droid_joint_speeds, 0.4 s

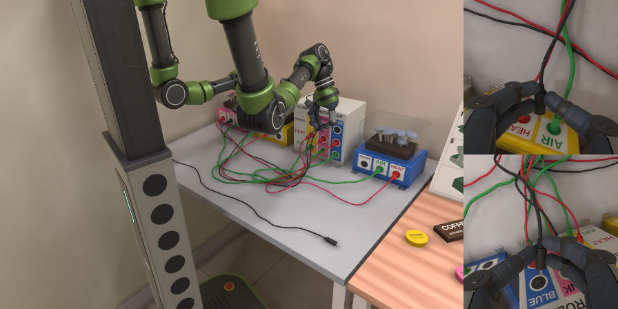R joints -25 10 95 -30 -111 -78, 499 -58 189, 4 19 -98, -8 98 19, 5, tips 0 -12 144, 12 10 145, -12 11 146. L joints 4 -6 98 -27 -97 -74, 421 270 90, 12 -18 -98, -36 91 -21, 6, tips 0 12 144, 12 -10 146, -12 -12 145. Torso joints 829. Base. Camera -267 -834 701, 41 77 -49, 86 -51 -10

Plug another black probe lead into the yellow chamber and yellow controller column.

[-0.26, 0.18, -0.44, 0.07, 0.32, 0.02, 1.00, 0.000, 0.000, 0.000, 0.000, 0.000, 0.000, 0.000, 0.000, 0.000, -0.28, 0.19, -0.41, 0.04, 0.27, 0.06, 1.00, 0.000, 0.000, 0.000, 0.000, 0.000, 0.000, 0.000, 0.000, 0.000, 0.000, 0.000, 0.000, 0.000]
